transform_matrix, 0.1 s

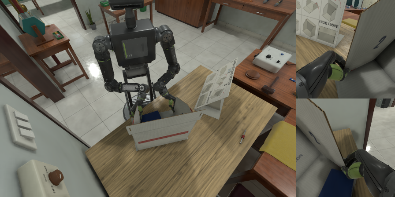R 426 -68 57, 67 15 -72, 10 -99 -11, 0, tips 20 45 122, 22 59 125, 4 57 124, -12 49 119, -28 54 109. L 430 194 58, 67 -12 -73, -9 -99 8, 0, tips 18 -44 122, 20 -56 124, 4 -56 124, -12 -52 122, -27 -53 108. Base. Camera 907 -74 939, -59 10 -80, 22 97 -5
right matrix: 0.733 0.097 0.673 0.426 -0.006 -0.989 0.149 -0.068 0.680 -0.113 -0.724 0.057; gripper: 0.000; thumb: 0.020 0.045 0.122; index: 0.022 0.059 0.125; middle: 0.004 0.057 0.124; ring: -0.012 0.049 0.119; little: -0.028 0.054 0.109
left matrix: 0.736 -0.090 0.671 0.430 -0.010 -0.993 -0.122 0.194 0.677 0.082 -0.731 0.058; gripper: 0.000; thumb: 0.018 -0.044 0.122; index: 0.020 -0.056 0.124; middle: 0.004 -0.056 0.124; ring: -0.012 -0.052 0.122; little: -0.027 -0.053 0.108
base: 0.000 0.000 0.000

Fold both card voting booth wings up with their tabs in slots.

right matrix: 0.739 0.101 0.666 0.426 -0.008 -0.987 0.157 -0.068 0.674 -0.121 -0.729 0.064; thumb: 0.022 0.079 0.099; index: 0.020 0.036 0.115; middle: 0.005 0.049 0.121
left matrix: 0.747 -0.089 0.658 0.429 -0.006 -0.992 -0.128 0.195 0.664 0.092 -0.742 0.061; thumb: 0.020 -0.078 0.100; index: 0.020 -0.033 0.113; middle: 0.004 -0.047 0.119; ring: -0.012 -0.047 0.119
